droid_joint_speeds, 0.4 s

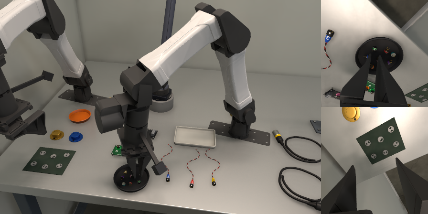R joints 10 28 71 84 87 14, 388 -222 117, -7 4 -100, 7 100 3, 75. L joints 41 22 98 56 85 -100, 367 71 32, -2 -11 -99, 64 -77 7, 14. Camera 798 284 563, -78 -28 -56, -34 94 1

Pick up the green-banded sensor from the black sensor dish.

[0.00, 0.00, 0.00, 0.00, 0.00, 0.00, 0.00, 0.00, 0.04, -0.03, 0.04, 0.01, -0.02, 0.82]
